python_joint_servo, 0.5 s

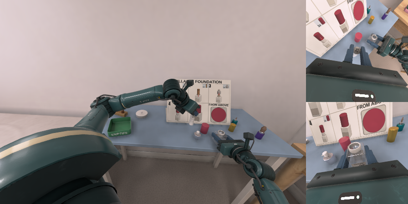R joints 36 -1 -34 73 -135 29 -25, 633 96 798, 67 71 -21, 72 -69 0, 44. L joints 71 59 -57 117 -119 71 37, 540 219 932, 68 -22 -70, -31 -95 0, 20. Torso joints 254. Base. Head 44 27. Camera 94 64 1211, 63 62 -46, 70 -71 0
right.servo_j([0.625, -0.020, -0.595, 1.282, -2.363, 0.503, -0.443])
right.gripper.move(0.044)
left.servo_j([1.235, 1.028, -1.001, 2.039, -2.072, 1.247, 0.642])
left.gripper.move(0.020)
torso.move(0.254)
base.move(0.000, 0.000, 0.000)
head.move(0.776, 0.480)

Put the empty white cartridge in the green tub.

right.servo_j([0.624, -0.020, -0.595, 1.281, -2.363, 0.502, -0.443])
right.gripper.move(0.021)
left.servo_j([1.095, 1.483, -0.918, 2.225, -1.916, 1.058, 0.607])
left.gripper.move(0.010)
